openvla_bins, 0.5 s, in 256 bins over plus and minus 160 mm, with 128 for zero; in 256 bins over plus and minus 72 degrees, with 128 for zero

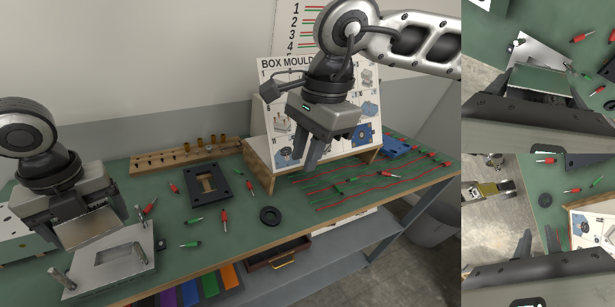R 139 10 358, 0 80 60, -32 -56 76, 27. L -255 135 352, 0 80 60, 82 -34 46, 91. Base. Head -21 36. Camera 443, 0 -80 -59

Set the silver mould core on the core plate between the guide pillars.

128 128 128 128 128 128 63 133 165 152 128 147 142 187 128 128 128 128 128
